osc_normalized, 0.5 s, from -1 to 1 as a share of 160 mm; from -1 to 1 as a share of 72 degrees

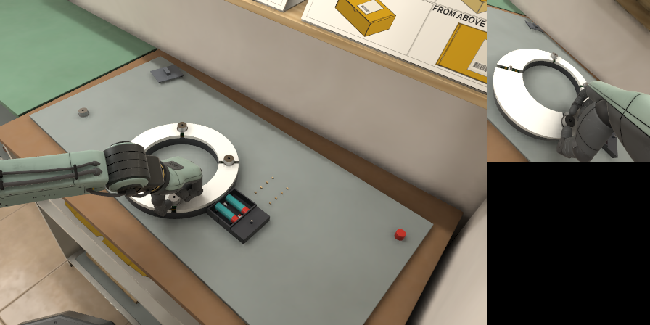R 487 -88 808, 0 0 -100, 99 17 0, 15, tips 22 32 129, 23 81 131, 8 53 90, -13 48 79. Base. Camera 168 -549 1510, 53 45 -72, 68 -73 5

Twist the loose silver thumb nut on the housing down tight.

[0.010, 0.010, 0.000, 0.000, 0.000, 0.455, 0.73, 0.000, 0.000, 0.000, 0.000, 0.000, 0.000, 0.000, 0.000, 0.000, 0.000, 0.000, 0.000, 0.000, 0.000, 0.000]
